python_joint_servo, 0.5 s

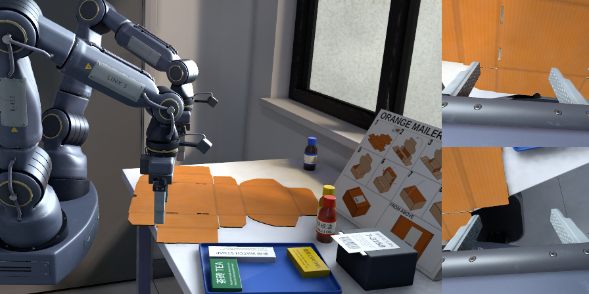R joints -2 6 5 117 -22 62 20, 357 -224 895, -1 2 -100, -3 -100 -2, 100. L joints -22 16 -4 108 -19 64 30, 395 141 911, 0 -2 -100, 3 -100 2, 100. Torso joints 399. Base. Camera 389 -1244 1328, 8 96 -28, 100 -7 5
right.servo_j([-0.038, 0.107, 0.079, 2.036, -0.386, 1.076, 0.348])
right.gripper.move(0.100)
left.servo_j([-0.388, 0.275, -0.063, 1.878, -0.330, 1.118, 0.517])
left.gripper.move(0.100)
torso.move(0.399)
base.move(0.000, 0.000, 0.000)

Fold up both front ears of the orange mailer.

right.servo_j([-0.220, 0.222, 0.178, 2.166, -0.403, 0.917, 0.746])
right.gripper.move(0.091)
left.servo_j([-0.291, 0.151, -0.122, 2.138, -0.345, 0.934, 0.447])
left.gripper.move(0.091)
